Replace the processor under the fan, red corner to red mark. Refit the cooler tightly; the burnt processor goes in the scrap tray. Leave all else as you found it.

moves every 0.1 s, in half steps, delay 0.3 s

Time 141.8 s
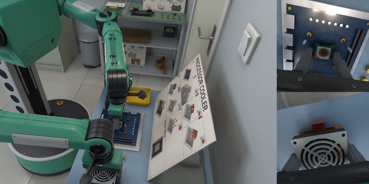C541 R479666331500600500401500512082e387598338 L487663387500600500488500401047e468597479

hold
L499496504500500500485
hold
hold
hold
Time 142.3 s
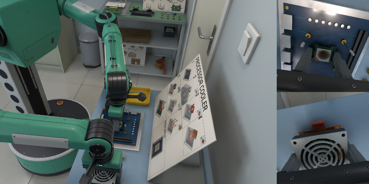C541 R479666331500600500401500512082e387598338 L487665387500600500488500401047e468598478

L497490505
L497478505499502498495
L499458504
L499436502500500500500
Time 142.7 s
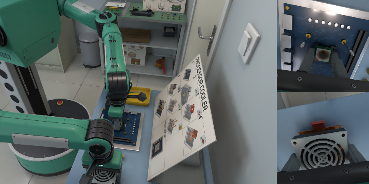C541 R479666331500600500401500512082e387598338 L487664387500600500488500401037e468598478

L502430512
R499494502 L509440529
L523462556e536472550
L534482579e551482572
